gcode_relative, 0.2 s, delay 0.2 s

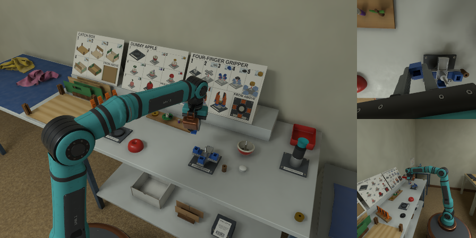R 484 558 133, -1 1 -100, 99 -13 -1, 26. Base. Camera 563 -353 891, -13 78 -61, 99 15 -3

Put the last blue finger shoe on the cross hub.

G91 G1 X12.4 Y-7.7 Z-34.4 A-0.2 B-0.1 C-1.6 S0.0
